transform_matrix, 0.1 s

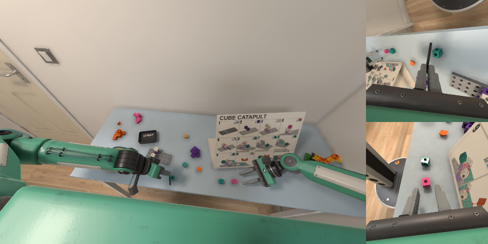R 360 -260 826, -14 70 -70, 98 20 1, 32. L 330 105 868, 13 -60 -79, 41 76 -51, 4. Base. Head 6 50. Camera 130 8 1487, 64 7 -77, 11 -99 0
right matrix: -0.149 0.979 -0.140 0.360 0.684 0.204 0.700 -0.260 0.714 0.009 -0.700 0.826; gripper: 0.032
left matrix: -0.905 0.406 0.128 0.330 0.255 0.758 -0.601 0.105 -0.341 -0.511 -0.789 0.868; gripper: 0.004
base: 0.000 0.000 0.000
head: 0.110 0.873

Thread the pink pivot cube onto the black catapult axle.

right matrix: -0.150 0.979 -0.140 0.360 0.684 0.205 0.700 -0.260 0.713 0.009 -0.701 0.826
left matrix: -0.736 0.656 0.165 0.330 0.453 0.659 -0.600 0.118 -0.503 -0.367 -0.783 0.869; gripper: 0.000
